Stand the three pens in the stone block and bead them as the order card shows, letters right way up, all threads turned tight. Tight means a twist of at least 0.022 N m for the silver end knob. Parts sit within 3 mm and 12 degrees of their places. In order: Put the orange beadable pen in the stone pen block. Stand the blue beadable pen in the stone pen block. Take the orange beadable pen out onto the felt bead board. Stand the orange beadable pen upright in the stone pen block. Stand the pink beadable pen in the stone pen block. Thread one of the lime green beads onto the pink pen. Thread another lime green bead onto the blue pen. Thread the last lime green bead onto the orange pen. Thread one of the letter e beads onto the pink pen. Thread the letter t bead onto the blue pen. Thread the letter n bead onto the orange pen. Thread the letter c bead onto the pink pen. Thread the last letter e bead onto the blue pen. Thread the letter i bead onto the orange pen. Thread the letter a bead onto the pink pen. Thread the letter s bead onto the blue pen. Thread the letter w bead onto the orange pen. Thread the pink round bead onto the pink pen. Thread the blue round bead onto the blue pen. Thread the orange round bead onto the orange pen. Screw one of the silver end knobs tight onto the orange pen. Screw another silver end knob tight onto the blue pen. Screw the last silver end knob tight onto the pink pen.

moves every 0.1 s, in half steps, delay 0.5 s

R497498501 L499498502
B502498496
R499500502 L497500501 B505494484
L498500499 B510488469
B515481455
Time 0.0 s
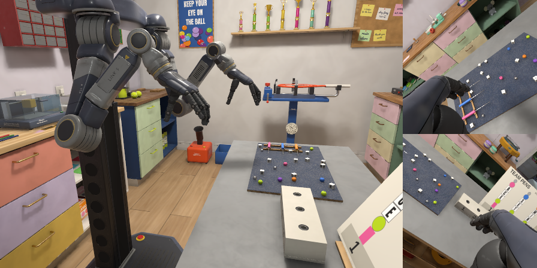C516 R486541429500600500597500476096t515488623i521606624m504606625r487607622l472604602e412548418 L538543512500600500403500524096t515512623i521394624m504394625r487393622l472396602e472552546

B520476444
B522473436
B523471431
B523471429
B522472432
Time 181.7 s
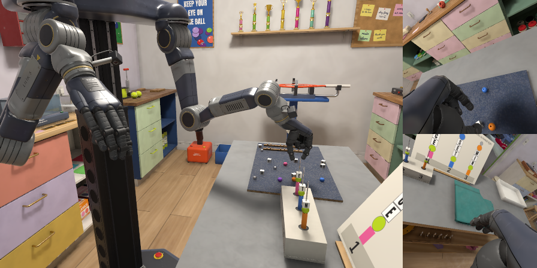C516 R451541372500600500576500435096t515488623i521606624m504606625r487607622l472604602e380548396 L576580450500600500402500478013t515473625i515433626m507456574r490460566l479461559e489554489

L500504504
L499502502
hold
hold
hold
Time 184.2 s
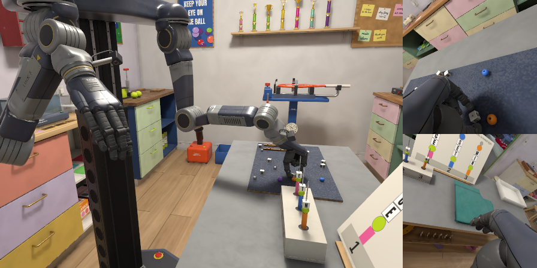C516 R451541372500600500576500435096t515488623i521606624m504606625r487607622l472604602e380548396 L577598457500600500404500471013t515473625i515433626m507456574r490460566l479461559e485555492

Lt500494500
Lt500498499i500503499
L497500501m500500499r500500499
Ll500500499
hold
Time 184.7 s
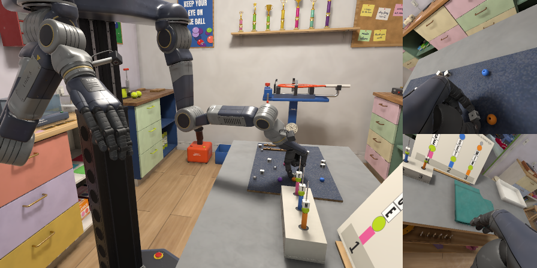C516 R451541372500600500576500435096t515488623i521606624m504606625r487607622l472604602e380548396 L577598457500600500404500471004t515467625i516439626m507456574r490460566l479461559e485555492

hold
L499484502499504502500
L499466502500506500500
L499442497500510500500
L495424488500516500500
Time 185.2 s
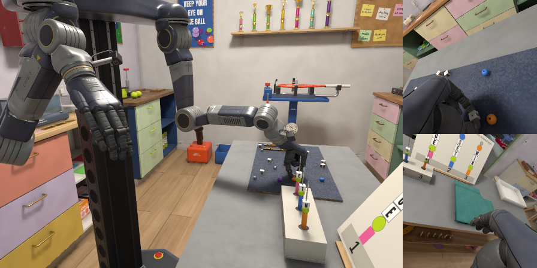C516 R451541372500600500576500435096t515488623i521606624m504606625r487607622l472604602e380548396 L577598457500600500404500471003t515466624i515440626m507456573r490460565l479461559e485555492

L490412472500520500500
L483410455500522500500
L479412441500522500500
L474416432500522500500e537486472
L473422427500522500500
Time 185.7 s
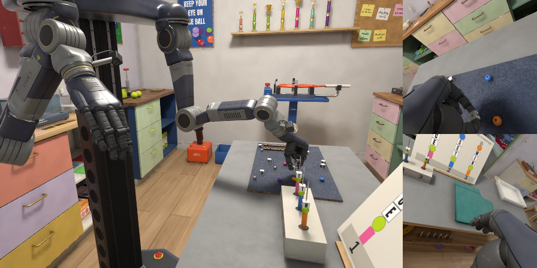C516 R451541372500600500576500435096t515488623i521606624m504606625r487607622l472604602e380548396 L577589457500600500403500478003t515466624i515440626m507456573r490460565l479461558e485555492

L474426425499522502500
L472432420499522502500
L470438419500522500500
L469456421500520500500
L472474424500518500500
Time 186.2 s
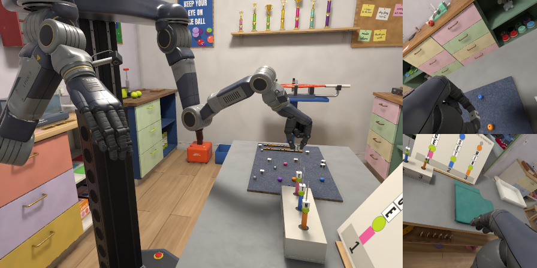C516 R451542372500600500576500435096t515488623i521606624m504606625r487607622l472604602e380548395 L571565442501600500400501498003t515466624i515440626m507456573r490460565l479461558e492553487

L478500439499514502500
L483518455497508501500
L491522475498504499500
L495518488
L498510499
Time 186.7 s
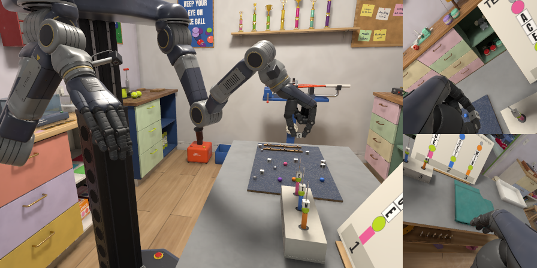C516 R451541372500600500576500435096t515488623i521606624m504606625r487607622l472604602e380548395 L564550419500600501402500518003t515466624i515440626m507456573r490460565l479461558e500546475

L499504502
hold
L499500502
hold
hold
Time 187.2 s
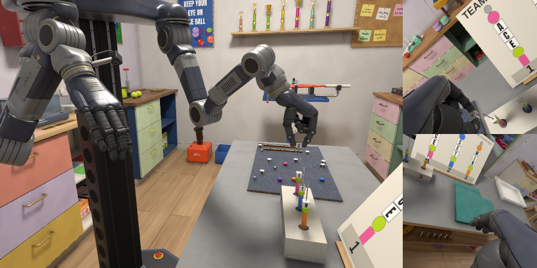C516 R451541372500600500576500435096t515488623i521606624m504606625r487607622l472604602e380548395 L561554410500600500403500524003t515466624i515440626m507456573r490460565l479461558e500545472

L500502500
L501508498
L502510496
L505512496
L505510496
L502510496
L500510500
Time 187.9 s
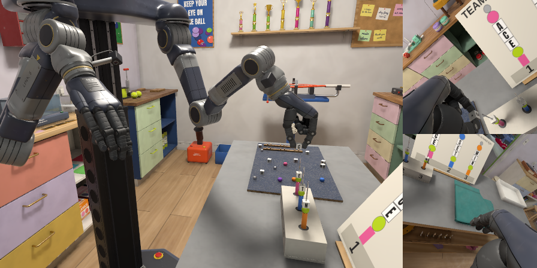C516 R451541372500600500576500435096t515488623i521606624m504606625r487607622l472604602e380548395 L561555410500600500403500524003t515466624i515440626m507456573r490460565l479461558e499545472

L499510502
L499506502
L499504502
hold
hold
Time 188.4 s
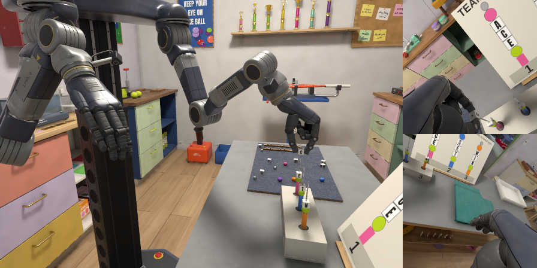C516 R451541372500600500576500435096t515488623i521606624m504606625r487607622l472604602e380548395 L562558408500600500403500524003t515466624i515440626m507456573r490460565l479461558e499545472

L499500502
hold
hold
hold
L498508504
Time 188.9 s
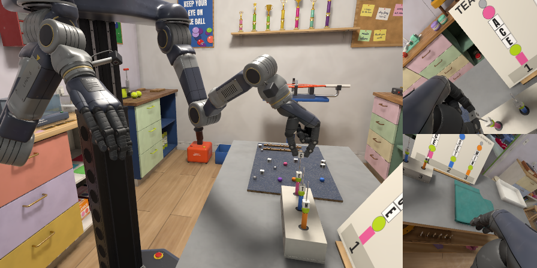C516 R451541372500600500576500435096t515488623i521606624m504606625r487607622l472604602e380548395 L562560408500600500403500524003t515466624i515440626m507456573r490460565l479461558e499546473

L498518504
L501526503
L501532503
L499532502
L499526502
L499516502
L498510504
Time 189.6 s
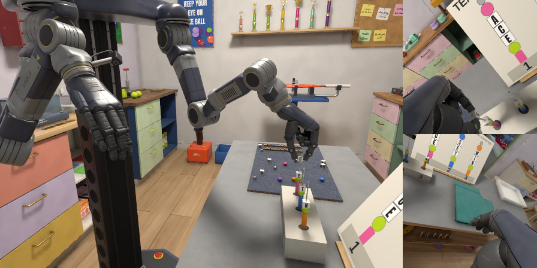C516 R451541372500600500576500435096t515488623i521606624m504606625r487607622l472604602e380548395 L562563408500600500403500524003t515466624i515440626m507456573r490460565l479461558e498546473

L499506502
hold
hold
hold
Lt500499500i500501500
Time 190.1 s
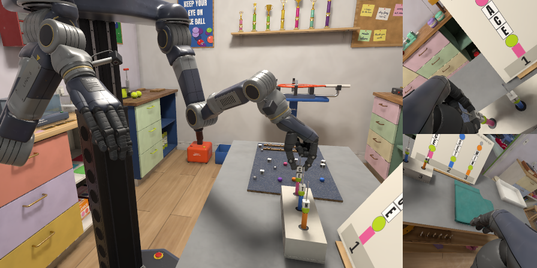C516 R451541372500600500576500435096t515488623i521606624m504606625r487607622l472604602e380548395 L562570408500600500403500524003t515466624i515440626m507456573r490460565l479461558e496548476

Lt501500500i500501500
Lt500502500i500499500
Lt500503500i500497500
Lt500504500i500495500
Lt500505500i499494500
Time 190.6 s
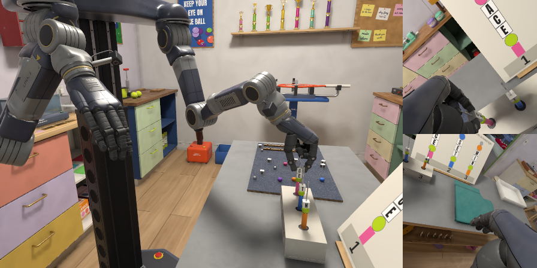C516 R451541372500600500576500435096t515488623i521606624m504606625r487607622l472604602e380548395 L562571408500600500403500524003t515466624i515440626m507456573r490460565l479461558e496548476

Lt500503500m500500501r500500501l500500501
hold
hold
Li500500499
hold
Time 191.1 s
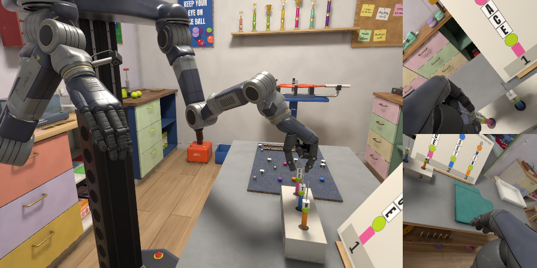C516 R451541372500600500576500435096t515488623i521606624m504606625r487607622l472604602e380548395 L562571408500600500403500524009t515471625i516436626m507456573r490460565l479461558e496548476

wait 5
L499490502
L498476504
L499456506
L499434511
L501428532
L501442568
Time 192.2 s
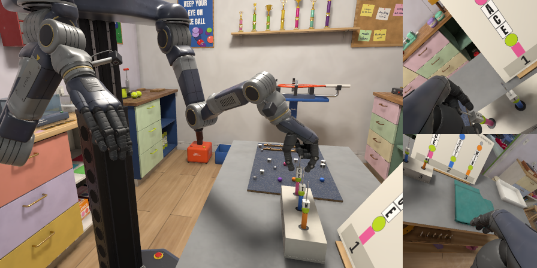C516 R451541372500600500576500435096t515488623i521606624m504606625r487607622l472604602e380548395 L562570408500600500403500524013t515473625i515434625m507456574r490460566l478461559e496548476

L502464596500498500500
L502488609
L500504613502498501500
L501512611
L503516610500498500500
